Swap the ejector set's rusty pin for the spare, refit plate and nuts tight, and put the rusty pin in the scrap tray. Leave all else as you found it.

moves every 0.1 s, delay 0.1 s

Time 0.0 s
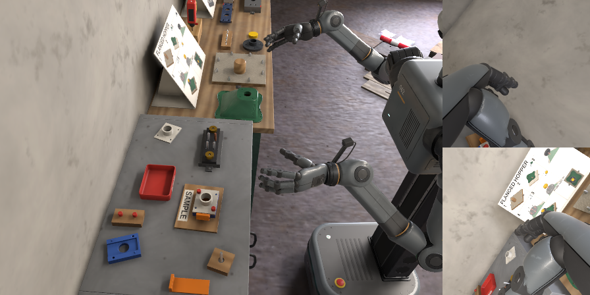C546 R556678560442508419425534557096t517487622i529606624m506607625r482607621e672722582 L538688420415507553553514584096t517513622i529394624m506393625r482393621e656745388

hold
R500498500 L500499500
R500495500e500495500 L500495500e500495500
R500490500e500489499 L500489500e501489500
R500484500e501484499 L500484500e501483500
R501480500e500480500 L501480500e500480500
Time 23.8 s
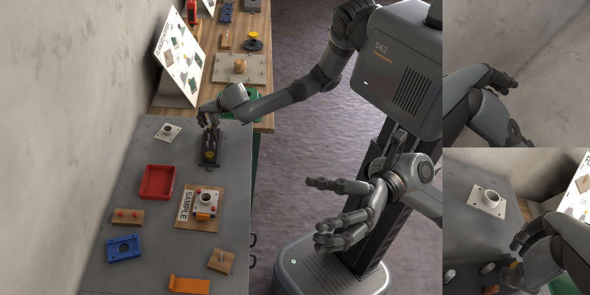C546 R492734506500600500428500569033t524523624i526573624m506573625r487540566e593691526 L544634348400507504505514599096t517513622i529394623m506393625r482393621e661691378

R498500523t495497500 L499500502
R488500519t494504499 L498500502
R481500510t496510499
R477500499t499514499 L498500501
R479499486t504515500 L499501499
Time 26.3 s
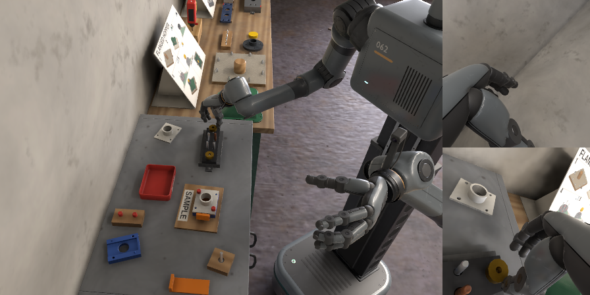C546 R493734513500600500428500570039t514518624i526573624m506573625r487540566e596690529 L544634348400507504505514599096t517513622i529394623m506393625r482393621e661691378

R479500495t504505500
R484500485
R492500479t503498501
R504500480t501496501e497502494
R513500485t500495501e506501498
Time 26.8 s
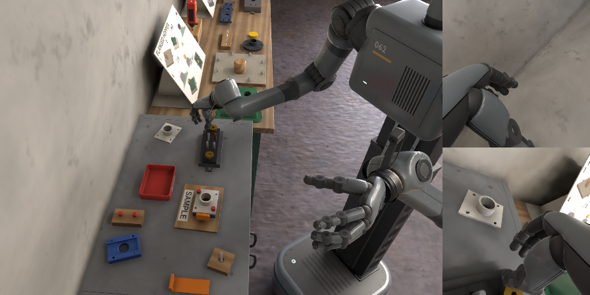C546 R485734508500600500428500570031t519525623i526573624m506573625r487540566e588691526 L543634348400507504505514599096t517513622i529394623m506393625r482393621e661691378

R518500495e513500502
R520500503t498496500
R515500506
R509500505t497501499
R504501498
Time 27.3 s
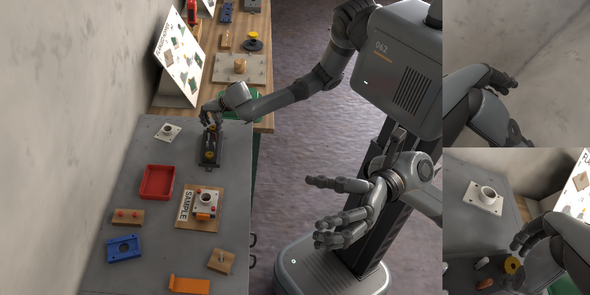C546 R494734507500600500428500570038t518518624i526573624m506573625r487540566e594691527 L543634348400507504505514599096t517513622i529394623m506393625r482393621e661691378

R501501492
R500501493t500501500
hold
hold
hold
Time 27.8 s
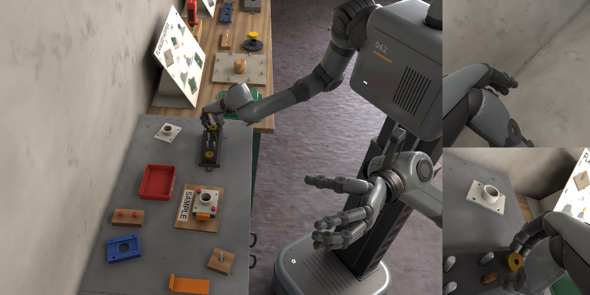C546 R495734505500600500428500570036t517520623i526573624m506573625r487540566e595691526 L543634348400507504505514599096t517513622i529394623m506393625r482393621e661691378

hold
hold
Rt500504500i500496500m500495500
hold
Rt500504500i500496500m500495500
Rt500503500i500496500m500495500
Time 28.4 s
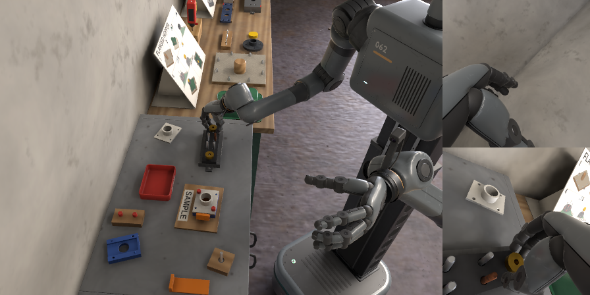C546 R495734505500600500428500570030t517523623i526570624m506570625r487540566e595691526 L543634348400507504505514599096t517513622i529394623m506393625r482393621e661691378

Rt500503500i500496500m500495500
Rt500503500i500496500m500495500
Rt500499500i500496500m500500499
Rt500503500i500499500m500497499 L500500500
Rt501511498i500496499m500494498r500500498
Rt501515496i500495498m500492497r500500497
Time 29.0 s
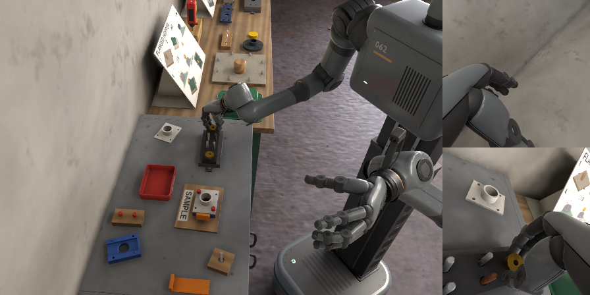C546 R495734505500600500428500570025t517525624i525565625m506566625r487540566e595691526 L543634348400507504505514599096t517513622i529394623m506393625r482393621e661691378

R500500500500496500500
R500500500500489500500i499493498m500491497r500500497
R501500500500479500500r500500497
R501500500500469500500t501513497e509482534
R501499500500465500500r500500497
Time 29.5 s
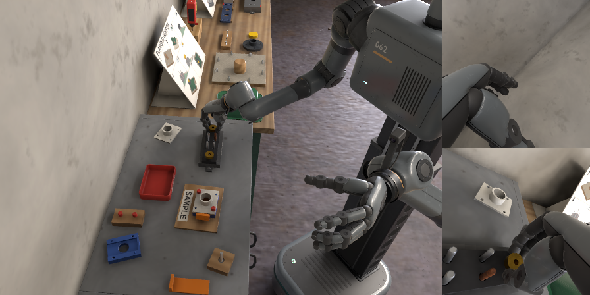C546 R495734505500600500417500556021t517527623i525565624m506565625r487540562e597689531 L543634348400507504505514599096t517513622i529394623m506393625r482393621e661691378

R501499501499465500500t501516496m500491497
R500500501499470500500t501517495i499492498m500490496r500501497
R500500500500479500500t501519495i499491498m500489496
R500498500500488500500
R500496500t501516496i499493498m500491497r500501499
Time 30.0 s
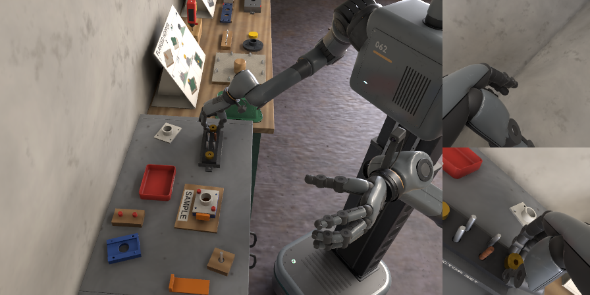C546 R495734505500600501400500503021t517527623i525565624m506565625r487541558e598677548 L543634348400507504505514599096t517513622i529394623m506393625r482393621e661691378

R500493500499499500500t501513497i500494498m500492497
R500491500r500501499
R500489501r500501499
R500488500t501515496
R500489500t502517495i499493498m500491496
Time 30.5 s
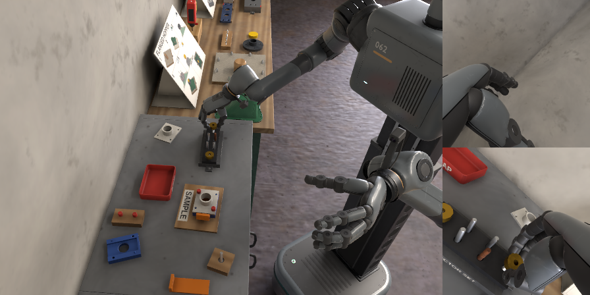C546 R495731505500600500400500498022t517527623i525565624m506565625r486542557e598675550 L543634348400507504505514599096t517513622i529394623m506393625r482393621e661691378

R500491500t502519495i499492498m500490496e497495504
R500494500i499491498m500489496
Rt502519494
hold
hold
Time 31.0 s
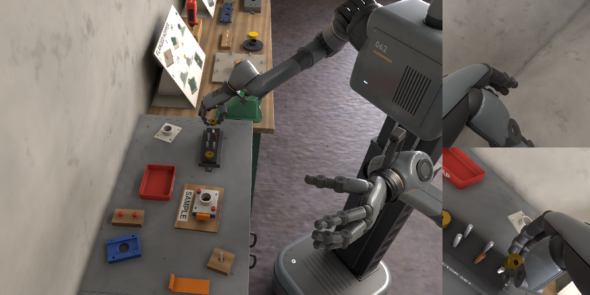C546 R495727505500600500400500499021t517527623i525565625m506565625r486543556e597673552 L543634348400507504505514599096t517513622i529394623m506393625r482393621e661691378

hold
hold
R500500501
hold
hold
hold
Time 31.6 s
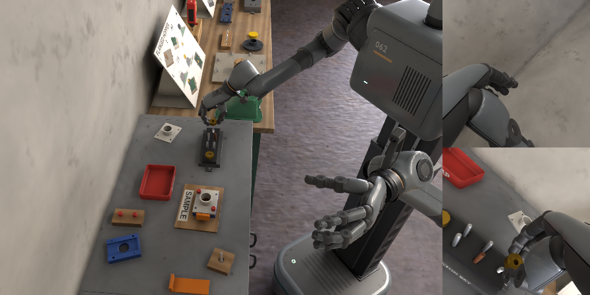C546 R495727505500600500400500499021t517527623i525565625m506565625r486543556e598673552 L543634348400507504505514599096t517513622i529394623m506393625r482393621e661691378

R501497500500506500500
R500495499500512500500
R493492494500517500500
R484491489501520500500
R473495482501516500500
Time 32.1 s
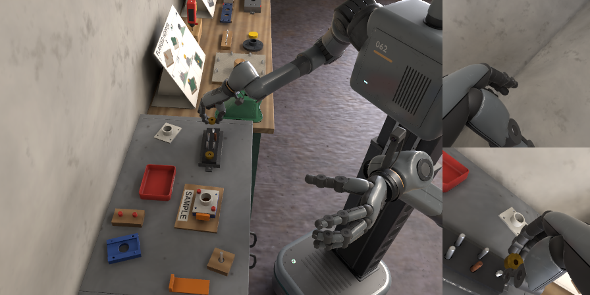C546 R493724504500600500402500518021t517527623i525565625m506565625r486543556e597678548 L543634349400507504505514599096t517513622i529394623m506393625r482393621e661691378

R464499475500510501500
R459500473500507501500e455511472
R460500473500507500500e455507472
R461500474501506501500
R464505475501505501500
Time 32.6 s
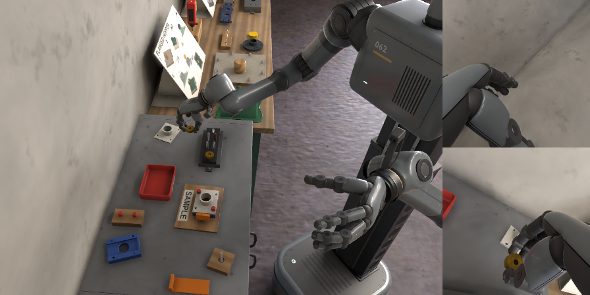C546 R473724491500600500407500536021t517527623i525565625m506565625r486543556e575686532 L543634348400507504505514599096t517513622i529394623m506393625r482393621e661691378

R475520483500504501500
R487535492
R497538498
R501531500
R502523501
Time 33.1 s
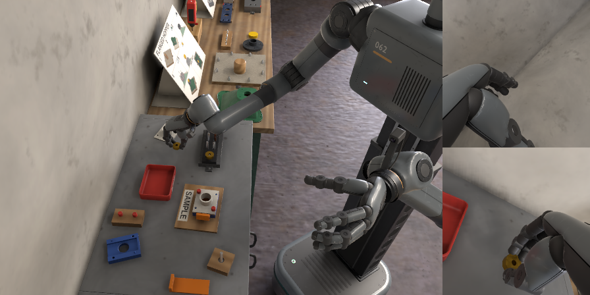C546 R463737484499600501409499541008t518536621i525560624m506559623r486543556e565687520 L543634348400507504505514599096t517513622i529394623m506393625r482393621e661691378

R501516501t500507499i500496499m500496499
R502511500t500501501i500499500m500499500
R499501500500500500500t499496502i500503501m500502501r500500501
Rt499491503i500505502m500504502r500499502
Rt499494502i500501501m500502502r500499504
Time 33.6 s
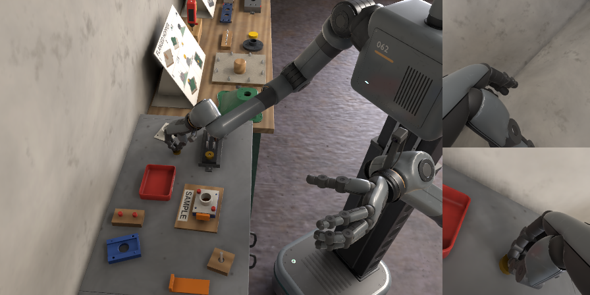C546 R463740484497600501409497541000t518542620i524556622m506555622r486543557e565688519 L544634348400507504505514599096t517513622i529394623m506393625r482393621e661691378

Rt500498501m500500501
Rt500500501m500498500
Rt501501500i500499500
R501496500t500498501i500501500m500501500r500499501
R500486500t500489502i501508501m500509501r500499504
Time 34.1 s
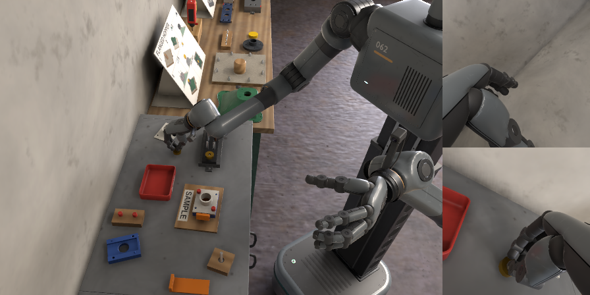C546 R463740484497600501409497541000t517540621i524557623m506555623r487542560e565688519 L543634348400507504505514599096t517513622i529394623m506393625r482393621e661691378

R500472500t499482503i501515502m500516502r500499505
R504462499500501500500t499483502i501514501m500516501r500499505
R517468494500506499500t500489501
R532481487500511499500t500495500m500504500
R541492483500513499500e518509491
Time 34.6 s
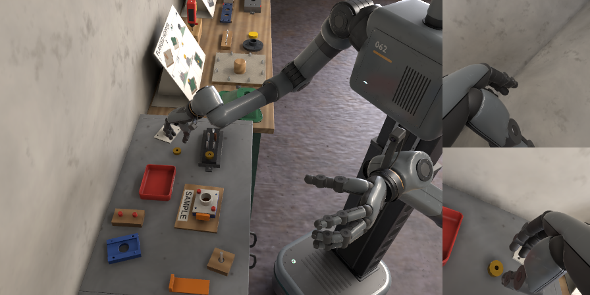C546 R468725483498600501411498546034t517522624i526572624m506573624r487540566e566688520 L543634349400507504505514599096t517513622i529394623m506393625r482393621e661691378

R544497482500514498500e520509489
R544500482499514498500e520509486
R541501483500514498500e519509485
R530505487500510499500
R517510492500506499500
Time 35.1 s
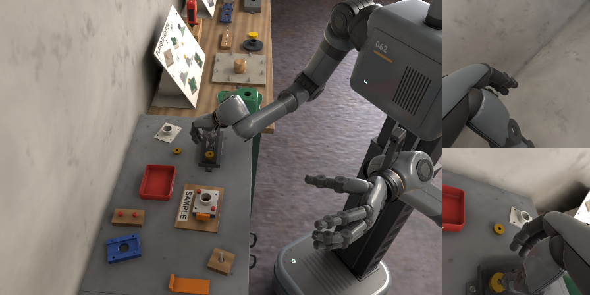C546 R490724473500600500425500567036t517521624i526573624m506573624r487540567e577693514 L543634348400507504505514599096t517513622i529394623m506393625r482393621e661691378

R508509497
R502505499
hold
R500500500
hold
R500506500
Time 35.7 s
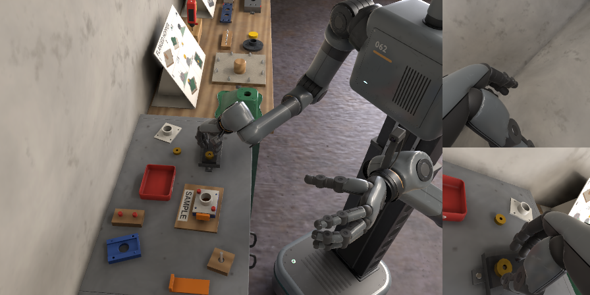C546 R493727472501600500428500569036t517521624i526573624m506573624r487540567e579694512 L543634348400507504505514599096t517513622i529394623m506393625r482393621e661691378

R500515500
R500520500
R500519500
R500513500
hold
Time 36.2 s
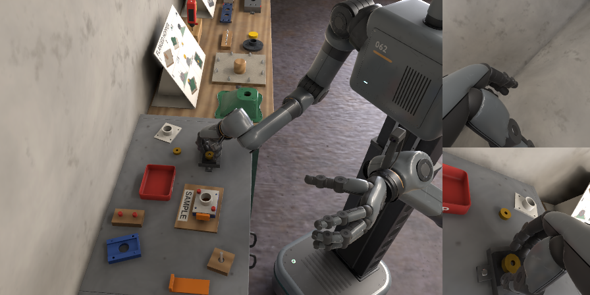C546 R493734472501600500428501569036t517521624i526573624m506573624r487540567e581694512 L543634348400507504505514599096t517513622i529394623m506393625r482393621e661691378

hold
Rt500502500m500499500
Rt500506500i500496500m500495500
hold
Rt500505500i500496500m500495500
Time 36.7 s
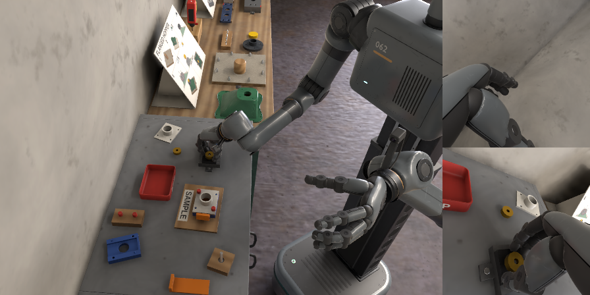C546 R493736472501600500428501569030t517524624i526571624m506570625r487540567e581694512 L543634348400507504505514599096t517513622i529394623m506393625r482393621e661691378

Rt500504500i500496500m500495500
Rt500504500i500496500m500495500
Rt500499500i500496500m500501500
Rt501511497i500496499m500495498
Rt503527490i499488496m500487494r500500498
Rt504537484i499483494m500481492r500500497
Rt503530489i499486496m500485494
R500499500500498500500t503529489m500485494r500500497
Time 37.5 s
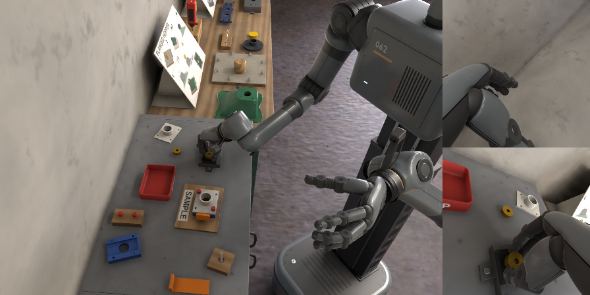C546 R493736472501600500428501569020t517529623i525566624m506566624r487540564e581694512 L543634348400507504505514599096t517513622i529394623m506393625r482393621e661691378

R500499500500494500500r500500497
R500499500500492500500i499486495r500500497
R500499500500491500500
R500499500500489500500r500500497
R500499500500487500500e501495517
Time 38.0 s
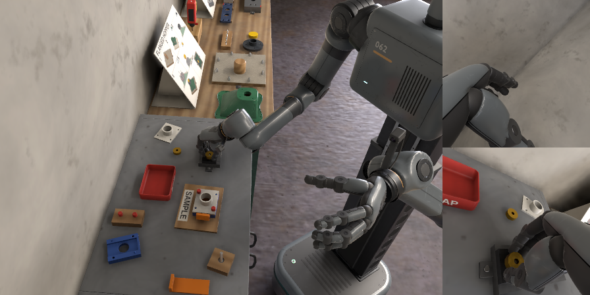C546 R493736472501600500420500560020t516529623i525566624m506566624r487540560e582694515 L543634348400507504505514599096t517513622i529394623m506393625r482393621e661691378

R500499500499485501500
R500499500499482500500t504531487i499485495m500484493r500501498
R500499500500475500500t505535484i499483494m500482492
R500499501500468500500t505532487i499485495m500484493r500501499
R500499501499467500500t505533486m500483493r500502499e497482537
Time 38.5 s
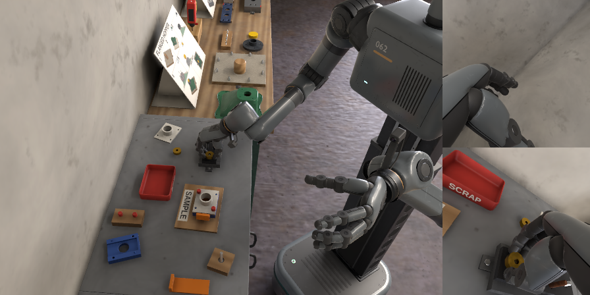C546 R493736472500600501403500526020t516529623i525566624m506566624r487541557e583690526 L543634348400507504505514599096t517513622i529394623m506393625r482393621e661691378

R500499501499471500500t505536483i499482494m500481492
R500499500500477500500t506540480i498480493m500479491
R500499500500484500500m500479490
R500499500499492500500t506540480
R499500500499497500500t505536483i499481493m500481491
